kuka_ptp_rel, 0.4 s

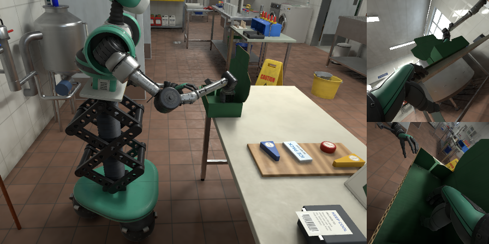R joints 56 16 -40 70 65 -75 -48, 582 -32 797, 1 0 -100, 23 97 0, 44, tips 15 20 124, 21 80 125, 4 78 125, -13 80 122, -28 81 109. L joints -2 12 25 78 119 -71 -110, 453 287 717, 65 -56 -51, -38 34 -86, 86, tips 15 4 124, 21 -97 125, 4 -97 125, -12 -97 122, -27 -96 106. Torso joints 216. Base. Camera 249 -1264 1402, 9 87 -49, 100 -8 3

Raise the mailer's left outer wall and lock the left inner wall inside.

R: PTP_REL {A1 0.04, A2 -0.05, A3 0.01, A4 -0.17, A5 0.03, A6 0.02, A7 -0.10}
R: GRIP(47.0)
L: PTP_REL {A1 6.08, A2 2.30, A3 -1.92, A4 -4.24, A5 -0.54, A6 -1.97, A7 1.97}
